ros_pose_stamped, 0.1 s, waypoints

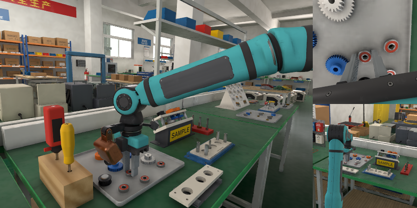R 764 39 22, -1 0 -100, -94 34 1, 29. Camera 500 513 340, 36 -91 -19, -93 -37 4
pose: {position: {x: 0.7636, y: 0.0393, z: 0.0218}, orientation: {x: 0.572, y: -0.820, z: -0.002, w: 0.002}}
gripper: {position: 0.0287}

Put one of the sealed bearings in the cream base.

pose: {position: {x: 0.7636, y: 0.0399, z: 0.0382}, orientation: {x: 0.572, y: -0.820, z: 0.000, w: 0.003}}
gripper: {position: 0.0000}
